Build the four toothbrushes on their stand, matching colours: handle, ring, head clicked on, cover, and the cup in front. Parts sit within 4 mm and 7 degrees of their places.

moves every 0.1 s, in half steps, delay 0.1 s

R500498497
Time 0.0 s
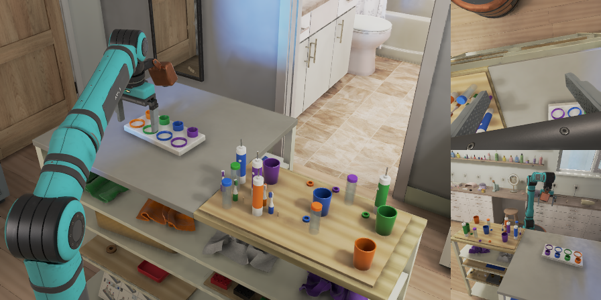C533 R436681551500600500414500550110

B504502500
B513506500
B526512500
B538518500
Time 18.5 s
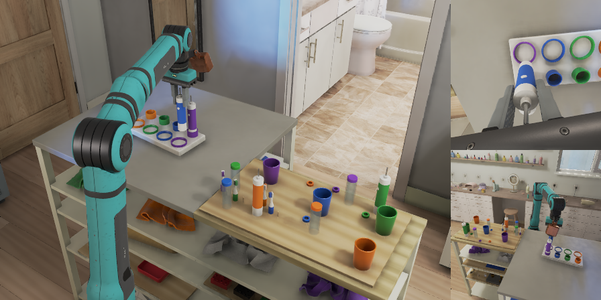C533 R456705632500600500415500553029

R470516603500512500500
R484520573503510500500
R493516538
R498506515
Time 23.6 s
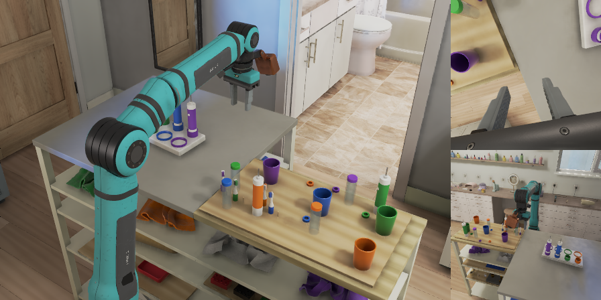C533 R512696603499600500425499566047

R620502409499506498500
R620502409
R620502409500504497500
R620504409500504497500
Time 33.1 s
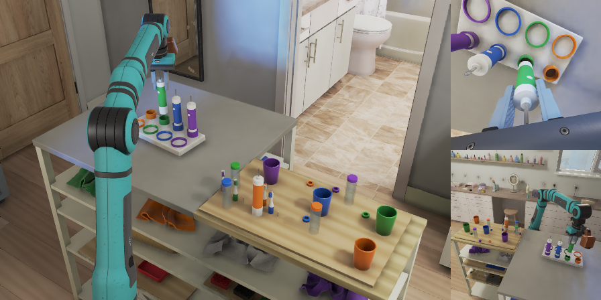C533 R438707658500600500400500505029

R500504497
hold
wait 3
R502496496
R505496493
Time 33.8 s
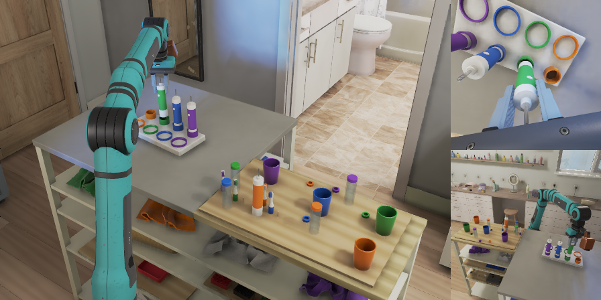C533 R437709658500600500400500505029

hold
hold
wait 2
R500502497501502502500
R500510497
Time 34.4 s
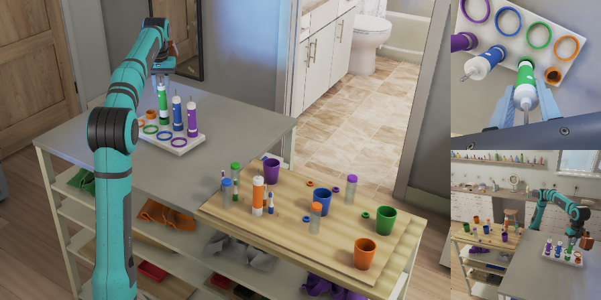C533 R438709658500600500400500505029

R500518497
R502524499501502502500
R502526499
R500528497
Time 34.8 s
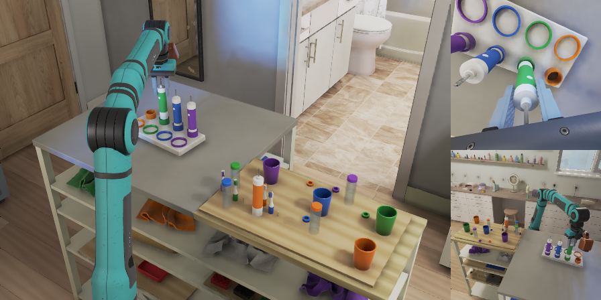C533 R438711658500600500400500506029

R500522497
R500514497
hold
hold
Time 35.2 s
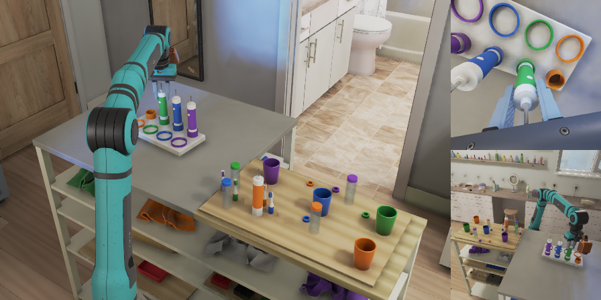C533 R438716658499600500400499506029

hold
hold
R500498497500500500513
hold
hold
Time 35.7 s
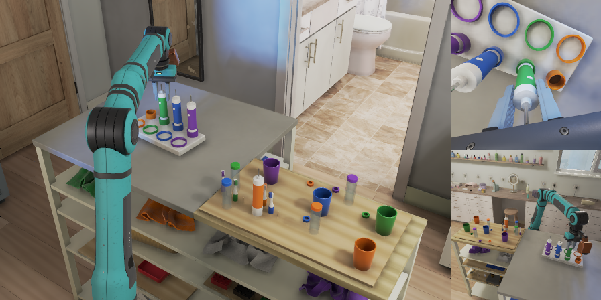C533 R438716658499600500400499506035

hold
R500488497
R502470496
R505442490
R513410478
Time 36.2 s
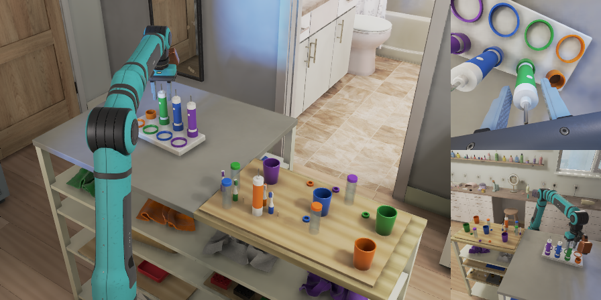C533 R438715658499600500400499506042

R528396457
R546400428
R563422402
R574446385
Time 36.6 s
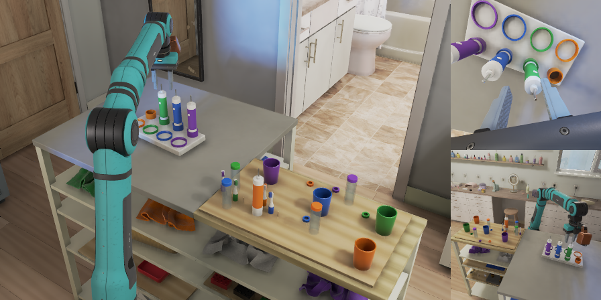C533 R443699651499600500400499506042

R579470375500500500505
R581488371
R583498369
R583502369
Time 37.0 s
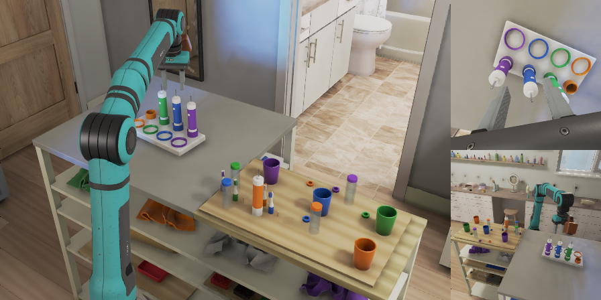C533 R455695632499600500400499506047

R583504369
R583504369
R583504369
R583504369
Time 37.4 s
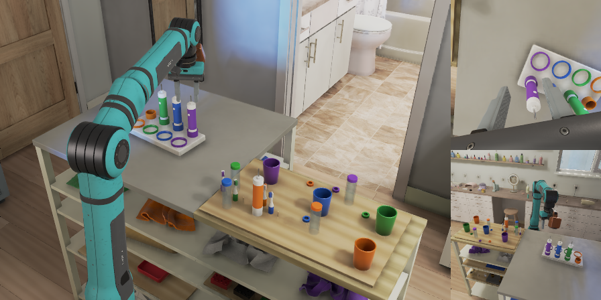C533 R467695614499600501400499506047

R583504369
R583504369
R583504369
R583504369
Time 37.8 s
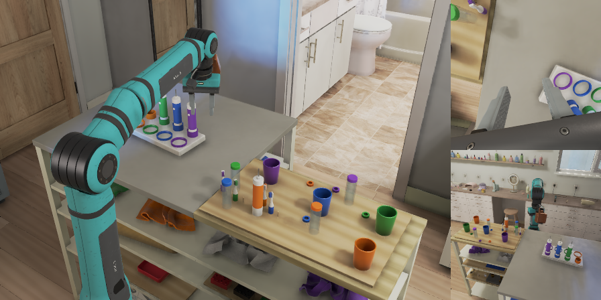C533 R480697593499600501400499506047

R581504371
R581504371
R581506371
R583506369
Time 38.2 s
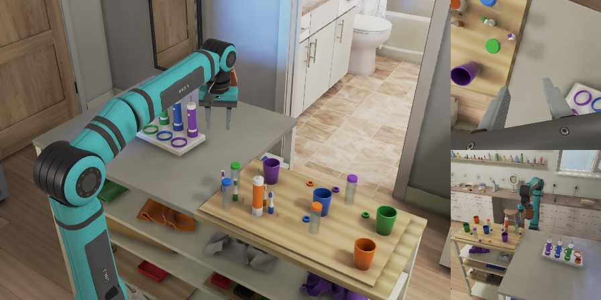C533 R495698570499600501400499506047

R583506369
R583508369
R581508374
R579510375
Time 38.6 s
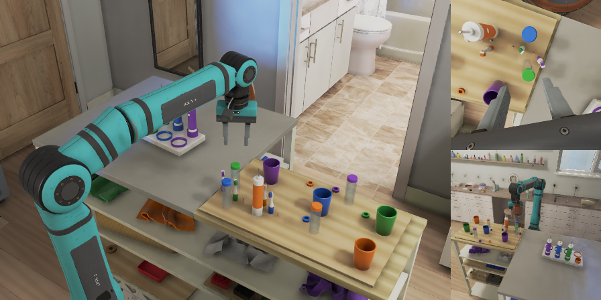C533 R507699552499600501400499506047

R570512391
R554512413497500497500
R535510443
R518506469
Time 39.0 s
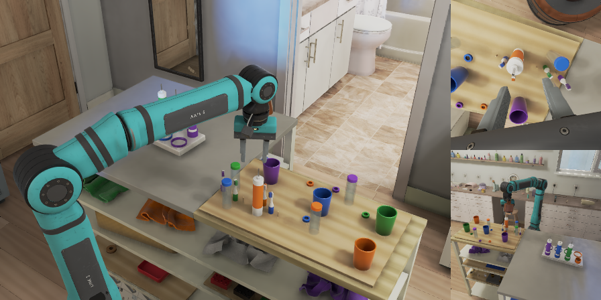C533 R518701534499600501400499506047

R508502488
hold
hold
hold
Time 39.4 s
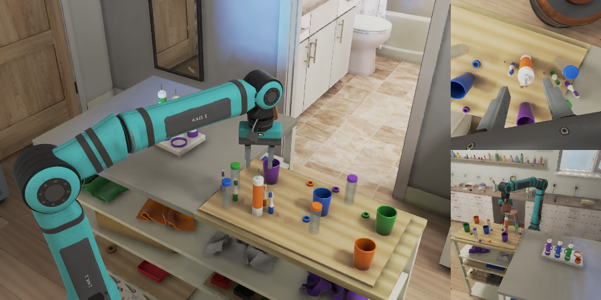C533 R521702531500600500400500506047

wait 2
R497498500
hold
R494498500
hold
R497498500
hold
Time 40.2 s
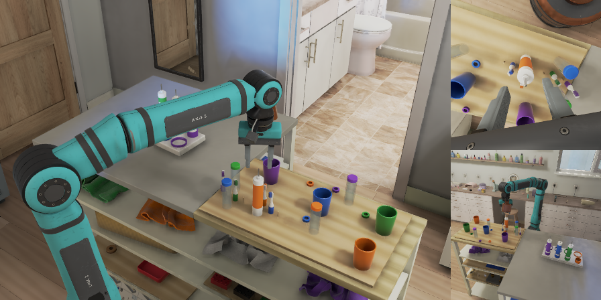C533 R520702531500600500400500506047

hold
R499528498
R499560498
R499588498
R499596498
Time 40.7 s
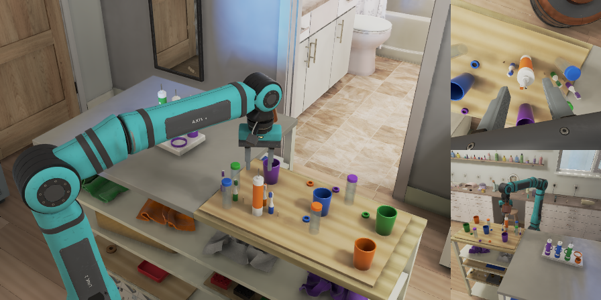C533 R520706531500600500400500506047

R497574497
R496546498
R496520498
hold
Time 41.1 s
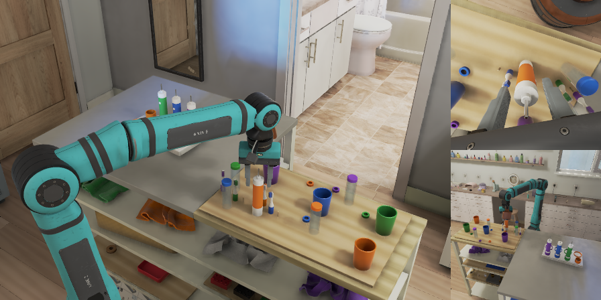C533 R520719531500600500400500506047

hold
R499498498500500500476
R499498498
hold
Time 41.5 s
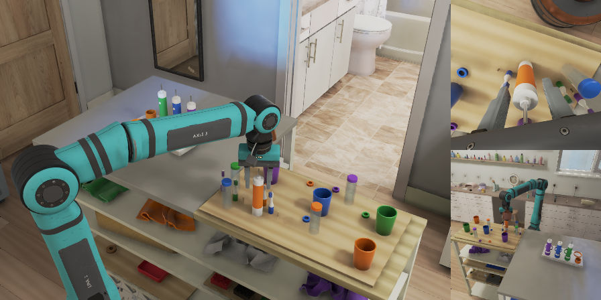C533 R520720531500600500400500506044

hold
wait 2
R497482500
R496460501
R490426506502498499500
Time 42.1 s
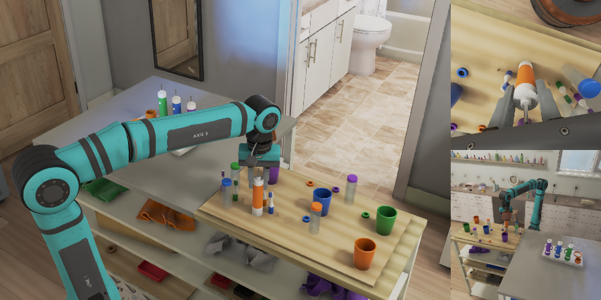C533 R520720531500600500400500506029

R481400514502496499500
R463386530500492500500
R444386546500488500500
R424398561500482500500
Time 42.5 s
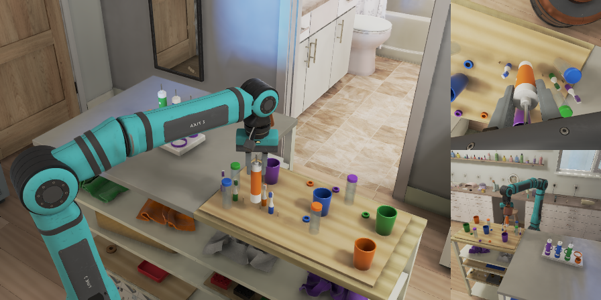C533 R518706533500600500400500505029

R407416573501480502500
R397436582501478502500
R391454588501476502500
R385470590501474502500
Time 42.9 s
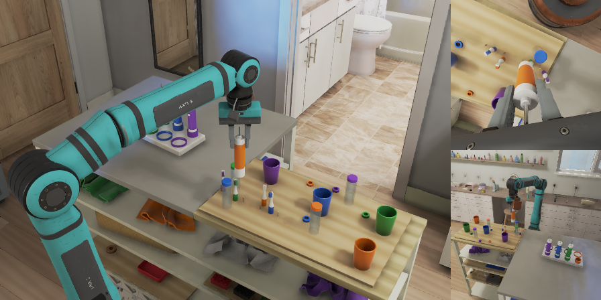C533 R505692544500600500400500494029

R382482590501474502500
R382492593501474502500
R383500594501474502500
R384506596501474502500
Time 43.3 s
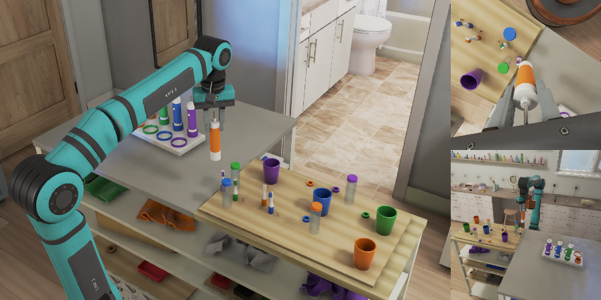C533 R487688559500600500402500480029

R384512596501474502500
R386514597501474502500
R387518599501476502500
R391520600501476502500
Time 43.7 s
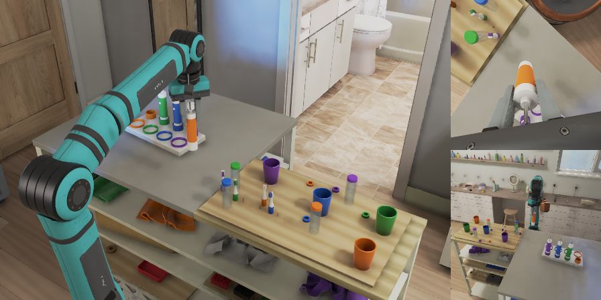C533 R467690576500600500406500465029

R394522603501476502500
R398522608501474502500
R402522612501474502500
R407522616500474500500
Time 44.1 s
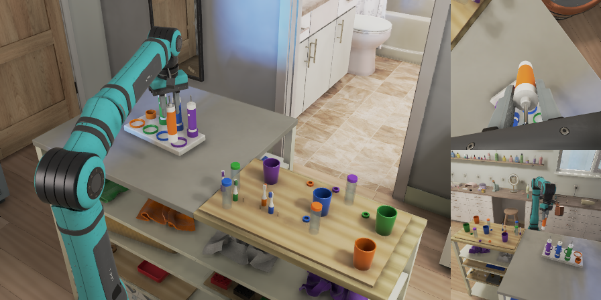C533 R452693590500600500411500454029

R413522619498474501500
R419522624500474500500
R426524628501474502500
R434524632501474502500
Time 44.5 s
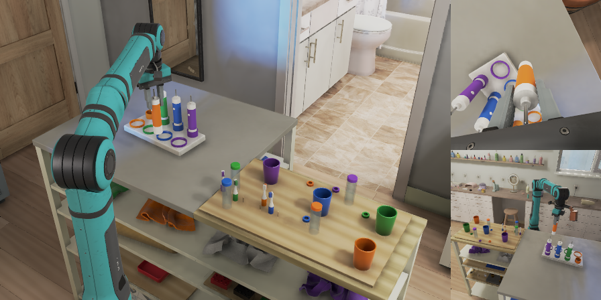C533 R438696609500600500419500442029

R441524634501476502500
R450524637501476502500
R458522640501476502500
R469522641500474500500
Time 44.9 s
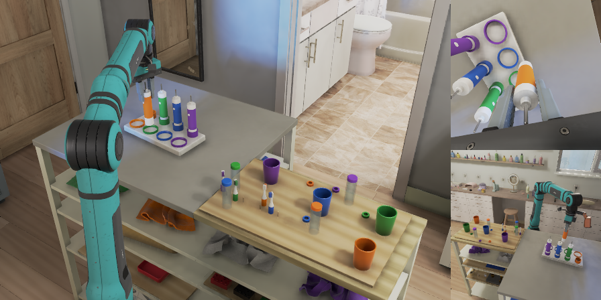C533 R428700631500600500428500431029

R478524642500474500500
R485526638500476500500
R491526630501478502500
R499522605501482502500
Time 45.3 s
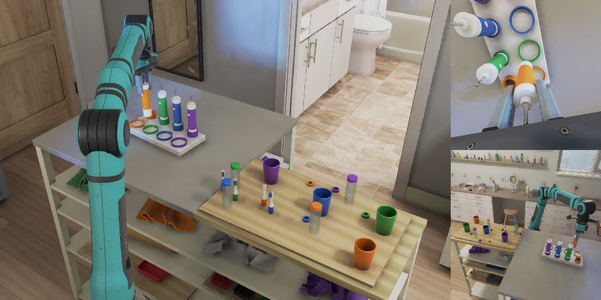C533 R424704654500600499438500421029

R502518575501486502500
R501510541
R502504517502496499500
hold
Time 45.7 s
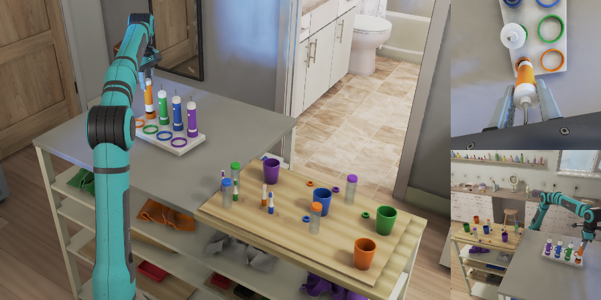C533 R423708669499600500445499416029

hold
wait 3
R503496497
hold
hold
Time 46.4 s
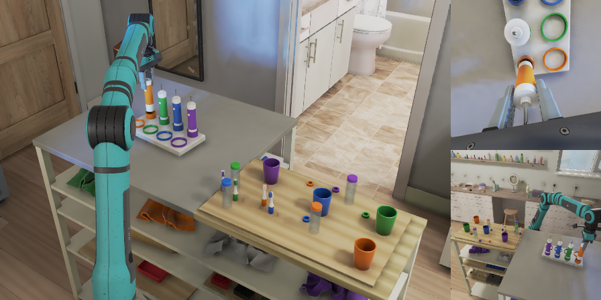C533 R423709670500600500446500416029

R502502496
R502508496
R502518496
R502524496
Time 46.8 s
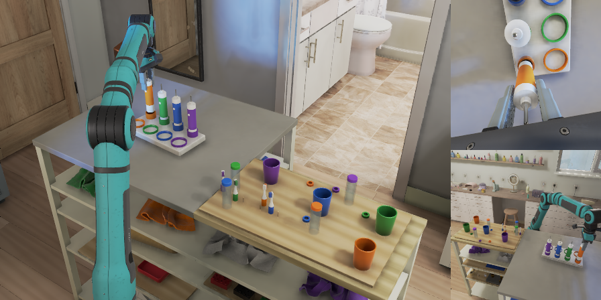C533 R424710669500600500446500416029

R502528496
R502526496
R500520497
R500514497
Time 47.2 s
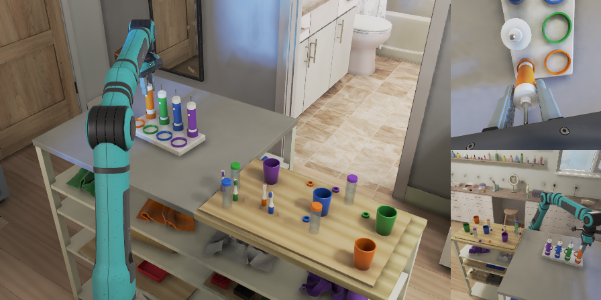C533 R424714669500600500446500416029

hold
hold
R500498497
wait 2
R500498497500500500514
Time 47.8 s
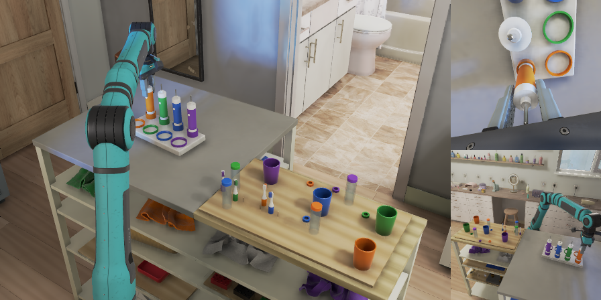C533 R424716669500600500446500416029

hold
hold
hold
R502488496
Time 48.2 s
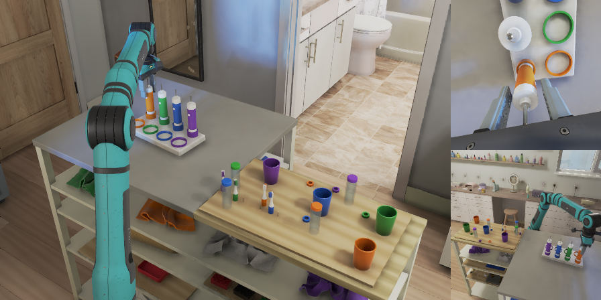C533 R424716669500600500446500416043

R502472496
R514450488
R533428474
R561424455500502500500
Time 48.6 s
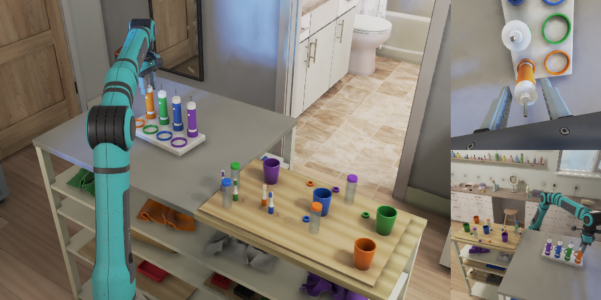C533 R425712669500600500446500416043

R585434433500504500500
R603454420
R612474410500504500500
R615486407500504500493
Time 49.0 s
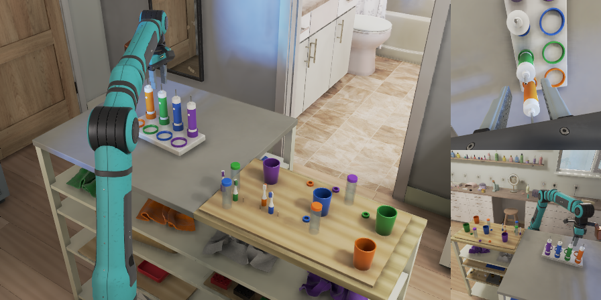C533 R438702659500600500444500417043

R616498404500506500500
R616504402
R614510400500504500500
R614514400500504500500
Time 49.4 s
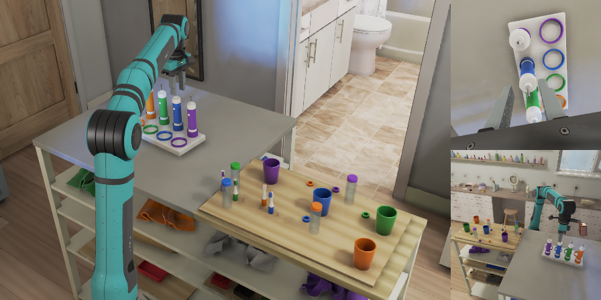C533 R456702644499600500442500418036

R613518401499506498500
R613520401
R613522401499506498500
R612522400
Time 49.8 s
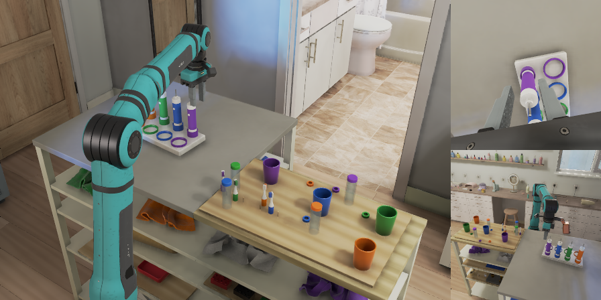C533 R475705629499600500440500420036

R610522401500504500500
R611524403502504499500
R611524403502504499500
R613524404499506498500
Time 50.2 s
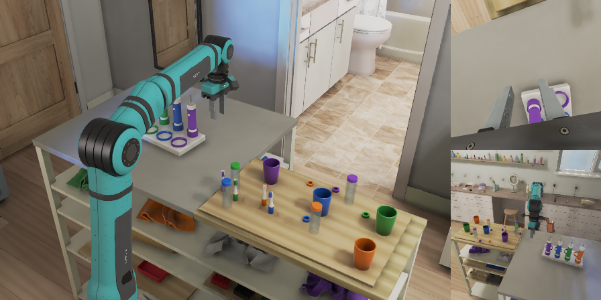C533 R492710613499600500438500421036

R614526406
R615524407499506498500
R615526407
R617524409500504497500
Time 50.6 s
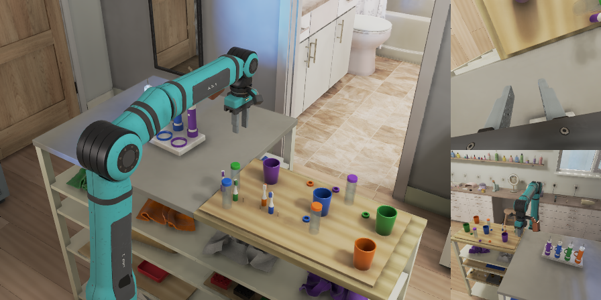C533 R511714598499600500436500423036

R618526413499504498500
R619526414499504498500
R622528418500506500500
R623528419
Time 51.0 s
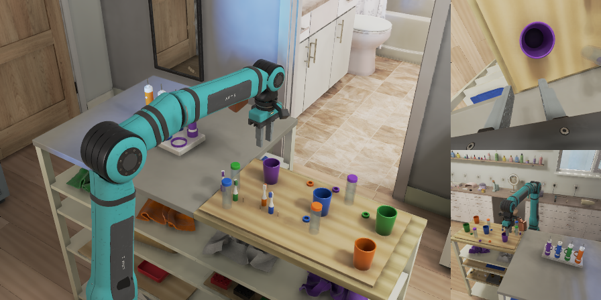C533 R530719584499600500434500425036

R624530423499504498500
R625532428499504498500
R625534430499504498500
R628536433499506498500
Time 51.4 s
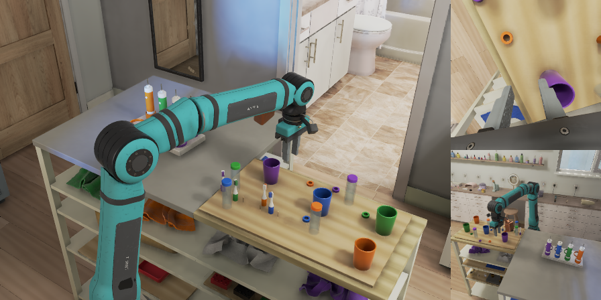C533 R552724571499600500432500427036

R629540438
R626546443500504497500
R621554450499504498500
R602554459
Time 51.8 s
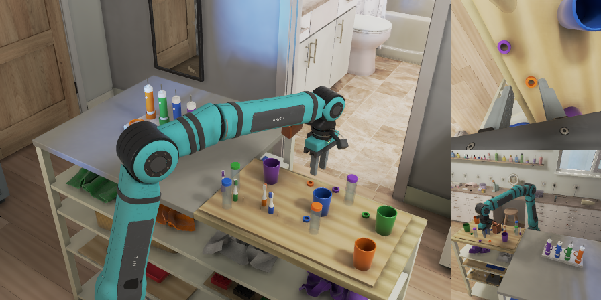C533 R573732561499600500430500428036

R574550472
R542538484
R518520493
R505508496502502499500
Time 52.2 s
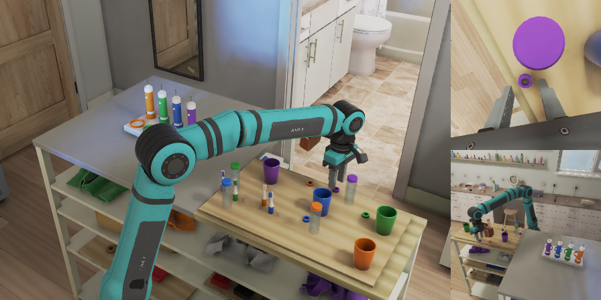C533 R583739558499600500430499429036

hold
hold
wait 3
R496496501
R494496502
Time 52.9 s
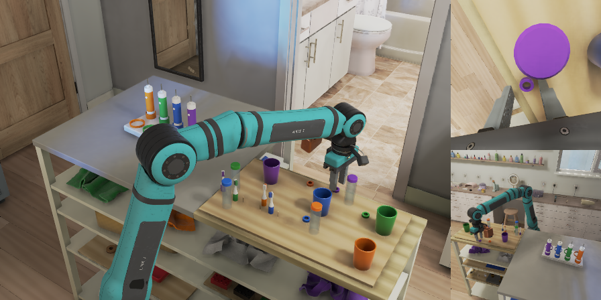C533 R583740558500600500429500430036

hold
hold
hold
R496512498
R496526498499498498500
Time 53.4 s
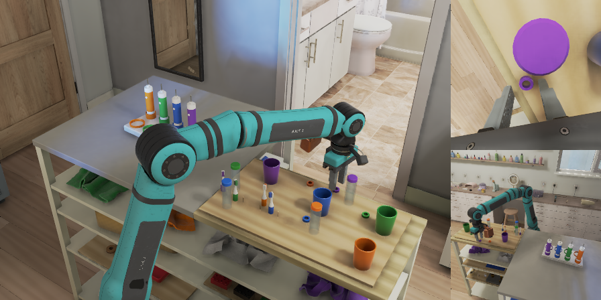C533 R583739558500600500429500430036

R496528498
R497518500
R497506500500500500500
hold
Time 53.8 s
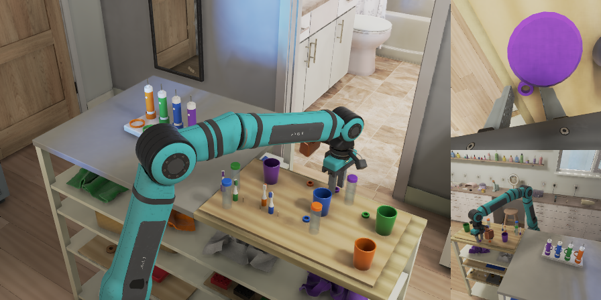C533 R582744558500600500430500429036

R497498500500500500479
R497498500
hold
hold
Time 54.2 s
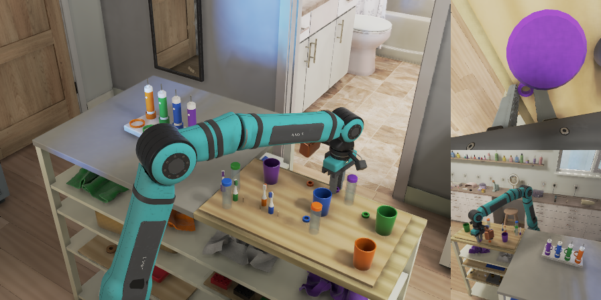C533 R582744558500600500430500429021

hold
R497498500500500500493
R497498500500500500504
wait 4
R493484501
R484472509
R456454525
R429446546
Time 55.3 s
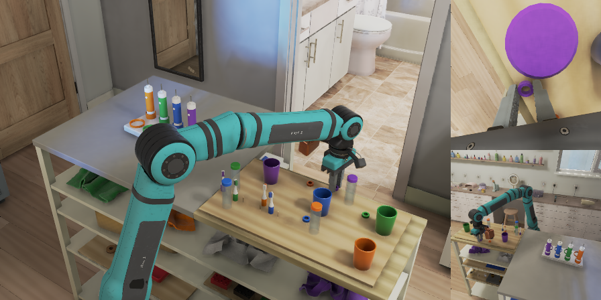C533 R581742559500600500430500429021

R404442563
R390442569
R384444574
R382448574
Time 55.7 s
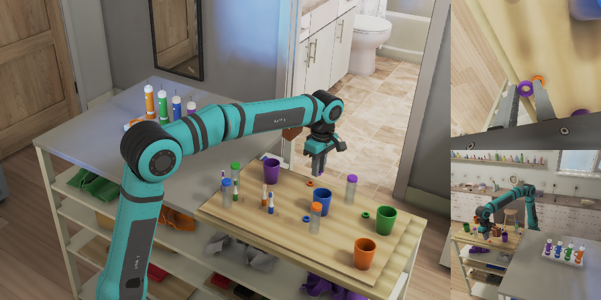C533 R567733569500600499430500429021

R381448577
R380450578
R380450578
R377452578
